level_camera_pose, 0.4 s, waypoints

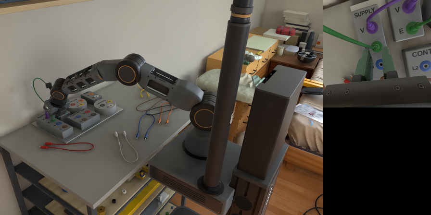R -470 685 1077, -39 86 32, 63 0 78, 20. Base. Camera 772, 2 50 86, 100 -4 0
R382671519461586532563500578020 B500500500

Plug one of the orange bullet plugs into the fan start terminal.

R400655521470591530568498573030
